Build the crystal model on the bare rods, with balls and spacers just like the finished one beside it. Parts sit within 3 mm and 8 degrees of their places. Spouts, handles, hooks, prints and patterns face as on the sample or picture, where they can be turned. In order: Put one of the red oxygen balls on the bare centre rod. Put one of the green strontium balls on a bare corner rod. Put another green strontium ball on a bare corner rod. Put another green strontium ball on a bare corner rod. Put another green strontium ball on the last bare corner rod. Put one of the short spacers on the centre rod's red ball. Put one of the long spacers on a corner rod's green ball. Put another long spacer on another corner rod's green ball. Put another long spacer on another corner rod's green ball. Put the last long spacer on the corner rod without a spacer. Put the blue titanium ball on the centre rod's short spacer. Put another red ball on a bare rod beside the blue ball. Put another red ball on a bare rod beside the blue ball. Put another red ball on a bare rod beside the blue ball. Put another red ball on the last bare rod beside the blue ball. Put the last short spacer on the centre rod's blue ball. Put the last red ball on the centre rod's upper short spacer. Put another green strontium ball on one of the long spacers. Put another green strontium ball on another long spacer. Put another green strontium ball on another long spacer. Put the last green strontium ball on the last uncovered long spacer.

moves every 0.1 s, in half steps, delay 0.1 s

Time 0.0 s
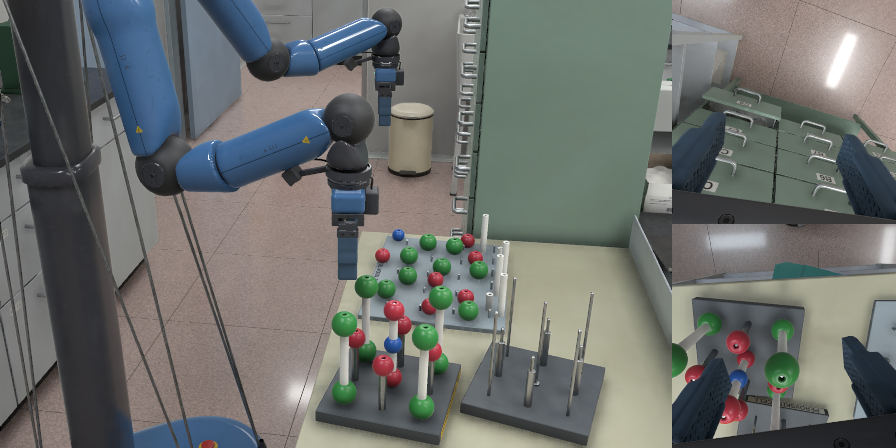C523 R505635531500600500503500600094e433602552 L531635730500600500503500600094e463588690

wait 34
R500500500500508500500 L499500498
R500500500500546500500 L491500479500502500500
R500500500500586500500 L481498459500506500500
R498498500500602500500 L468498437500510500500
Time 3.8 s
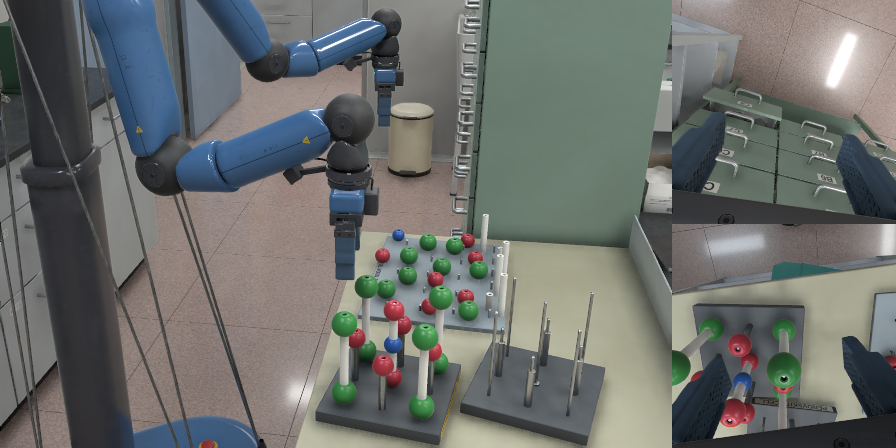C523 R506635531500600500518500598094e433602552 L531635728500600500504500600094e462589688

R498498500500606500500 L457500420500512500500
R499500498500606500500 L452500417500514500500
R500500498500606500500 L448500418500514500500
R500500500500608500500 L444500423500512500500
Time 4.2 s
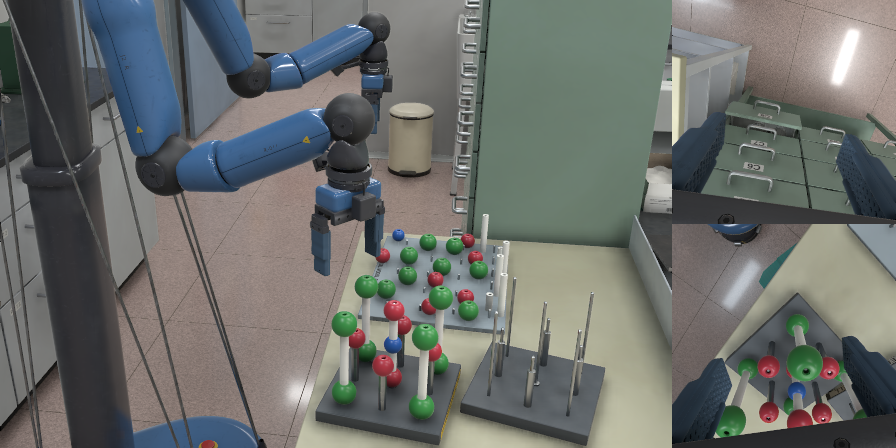C523 R505635531500600500583500555094e433602552 L522635712500600500513499599094e452596679

R500500502500606500500 L445500427500512500500
R500498502500606500500 L446500432499514498500
R501498502500600498500 L447500436499514496500
R507502506500564498500 L443500439500514498500
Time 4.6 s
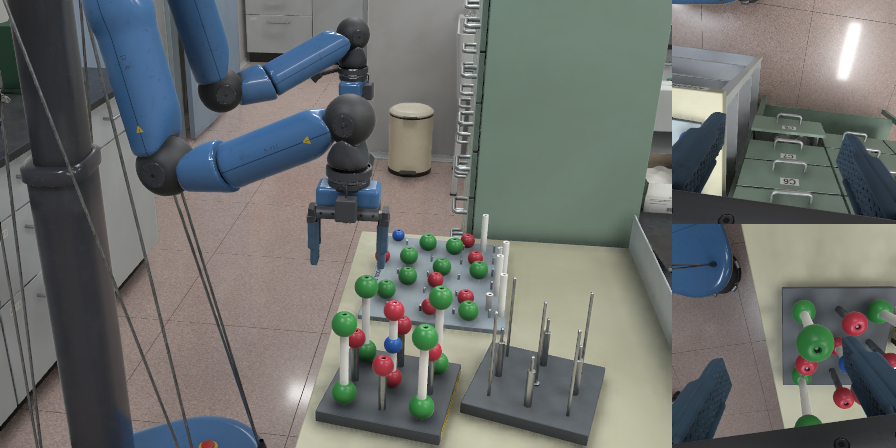C523 R505635531499600500597501477094e433601552 L510635696502600501523499597094e437601670

R514506511504526499500 L438500440500514498500
R528508521509512496500 L433500443500512500500
R540510530512514493500 L430500446500512502500
R547516536515518489500 L425502451498514501500
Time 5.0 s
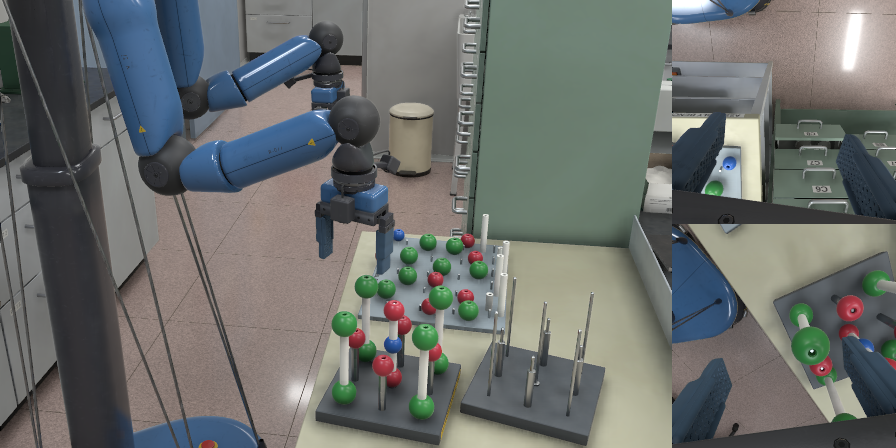C523 R509636534502600504585501447094e435601552 L496635682503600501532498595094e421603664

R548522538515520487460 L420502454497514503500
R542530532516522485460 L416500457499512506500
R531538524515520487460 L414500463499512504500
R519542515511516488500 L415500468500514502500
